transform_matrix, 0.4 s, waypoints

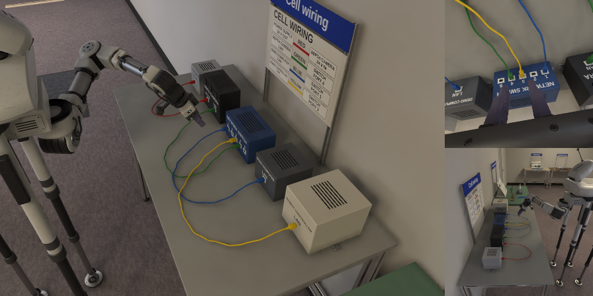R 715 -19 190, 52 1 -85, -2 100 0, 30. Base. Camera 376 -1055 999, 29 70 -66, 92 -38 0
matrix: -0.854 -0.017 0.520 0.715 -0.016 1.000 0.005 -0.019 -0.520 -0.004 -0.854 0.190; gripper: 0.030
base: 0.000 0.000 0.000

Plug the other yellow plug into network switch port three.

done
